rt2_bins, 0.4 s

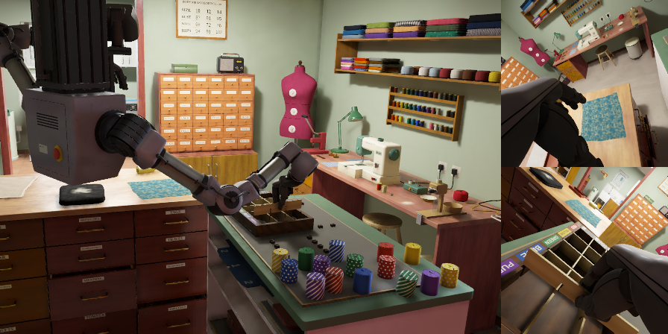R 597 -343 993, 3 10 -99, 34 93 10, 0, tips 15 40 123, 21 53 126, 5 52 124, -12 42 56, -28 40 51. L 416 414 1378, 0 0 -100, -100 0 0, 96, tips 15 12 123, 26 -105 124, 5 -106 125, -16 -106 122, -40 -102 103. Base. Camera -741 -1307 1545, 75 62 -24, 64 -77 3

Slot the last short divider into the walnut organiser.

0 129 128 124 132 130 125 255 128 128 128 128 128 128 128 128 128 128 128 128 128 128 128 128 128 128 128 128 128 0 128 128 128 128 128 128 128 128 128 128 128 128 128 128 128 128 128 128
